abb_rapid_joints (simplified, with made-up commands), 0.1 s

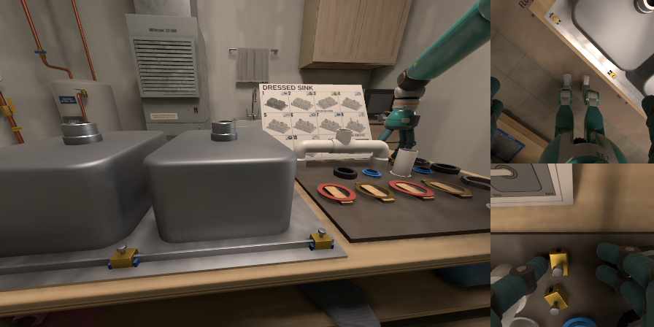R joints 50 109 -96 53 -34 63 -111, 197 -795 31, 0 1 -100, -61 -79 -1, 44, tips 0 -31 145, 12 30 147, -12 30 147. L joints 122 46 -66 77 -68 110 -26, 468 71 349, 0 0 -100, 0 -100 0, 126, tips 0 75 145, 12 -74 147, -12 -74 147. Torso joints 467. Base. Head -46 20. Camera 172 -67 197, 65 -67 -34, -72 -70 0
T_ROB_R: MoveAbsJ [50.1,108.5,-95.8,53.0,-33.8,62.9,-111.1], v10, fine, tool0;
T_ROB_R: g_MoveTo 44.4;
T_ROB_R: Set_thumb [0.0,-31.3,145.4];
T_ROB_R: Set_index [11.5,30.3,146.6];
T_ROB_R: Set_middle [-11.5,30.1,146.7];
T_ROB_L: MoveAbsJ [121.9,45.6,-66.3,77.1,-68.5,110.4,-25.5], v10, fine, tool0;
T_ROB_L: g_MoveTo 126.1;
T_ROB_L: Set_thumb [0.0,75.1,145.4];
T_ROB_L: Set_index [11.5,-74.0,146.6];
T_ROB_L: Set_middle [-11.5,-74.0,146.6];
Set_torso [466.9];
Set_base [0.0,0.0,0.0];
Set_head [-45.8,20.0];

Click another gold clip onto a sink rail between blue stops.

T_ROB_R: MoveAbsJ [50.2,108.6,-95.7,53.2,-34.0,62.9,-110.9], v20, fine, tool0;
T_ROB_R: g_MoveTo 34.7;
T_ROB_R: Set_thumb [0.0,-23.3,145.4];
T_ROB_R: Set_index [11.5,22.3,146.6];
T_ROB_R: Set_middle [-11.5,22.1,146.7];
